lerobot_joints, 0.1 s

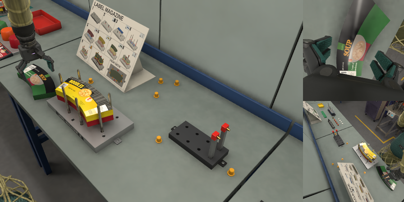R joints 137 -10 51 115 -46 -39 -9, 483 208 57, -1 -1 -100, -100 -6 1, 112. Torso joints 605. Base. Camera 341 -927 784, 42 63 -65, 83 -55 1
{"j1.pos": 137.1, "j2.pos": -9.7, "j3.pos": 51.0, "j4.pos": 115.3, "j5.pos": -46.1, "j6.pos": -38.9, "j7.pos": -8.5, "grip.pos": 100, "t1.pos": 605.0, "forward.pos": 0.0, "left.pos": 0.0, "turn_left.pos": 0.0}

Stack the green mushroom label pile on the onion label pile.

{"j1.pos": 135.9, "j2.pos": -12.1, "j3.pos": 49.4, "j4.pos": 114.9, "j5.pos": -47.1, "j6.pos": -36.1, "j7.pos": -7.5, "grip.pos": 100, "t1.pos": 605.0, "forward.pos": 0.0, "left.pos": 0.0, "turn_left.pos": 0.0}
